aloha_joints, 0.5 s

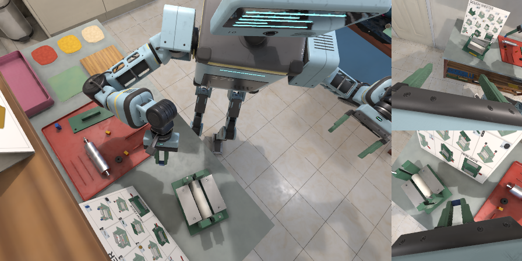R joints 83 53 -47 131 -119 103 59, 472 -249 221, 43 1 -90, 4 -100 0, 19. L joints 22 60 50 134 -76 90 -5, 367 368 352, 58 -52 -62, -66 -75 1, 110. Torso joints 413. Base. Camera 664 -170 947, -41 4 -91, -10 99 9
[0.376, 1.054, 0.865, 2.339, -1.326, 1.576, -0.095, 1.00, 1.456, 0.928, -0.821, 2.285, -2.076, 1.790, 1.038, 0.17, 0.413, 0.000, 0.000, 0.000]

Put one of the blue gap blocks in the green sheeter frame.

[0.375, 1.053, 0.866, 2.340, -1.326, 1.576, -0.095, 1.00, 1.437, 0.714, -0.963, 2.198, -2.189, 1.606, 0.743, 0.00, 0.413, 0.000, 0.000, 0.000]
